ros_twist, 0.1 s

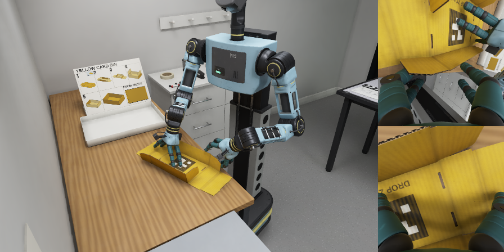R 480 -60 2, 29 -7 -95, -23 -97 0, 112, tips 19 -95 113, 19 94 113, -19 95 112, -19 -94 113. L 368 141 49, 4 -71 -71, 4 -70 71, 70, tips 19 43 131, 19 -43 131, -19 -43 131, -19 43 131. Base. Camera 1099 745 753, -60 -62 -50, -70 71 -4

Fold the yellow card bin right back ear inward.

right_twist: {linear: {x: 0.000, y: 0.000, z: 0.000}, angular: {x: 0.00, y: 0.00, z: 0.00}}
right_gripper: {position: 0.112}
right_thumb: {thumb_x: 0.000, thumb_y: 0.000, thumb_z: 0.000}
right_index: {index_x: 0.000, index_y: 0.000, index_z: 0.000}
right_middle: {middle_x: 0.000, middle_y: -0.013, middle_z: 0.012}
right_ring: {ring_x: 0.000, ring_y: 0.000, ring_z: 0.000}
left_twist: {linear: {x: 0.051, y: -0.108, z: 0.005}, angular: {x: 0.13, y: -0.03, z: -0.22}}
left_gripper: {position: 0.070}
left_thumb: {thumb_x: 0.000, thumb_y: 0.000, thumb_z: 0.000}
left_index: {index_x: 0.000, index_y: 0.000, index_z: 0.000}
left_middle: {middle_x: 0.000, middle_y: 0.000, middle_z: 0.000}
left_ring: {ring_x: 0.000, ring_y: 0.000, ring_z: 0.000}
cmd_vel: {linear: {x: 0.000, y: 0.000}, angular: {z: 0.00}}
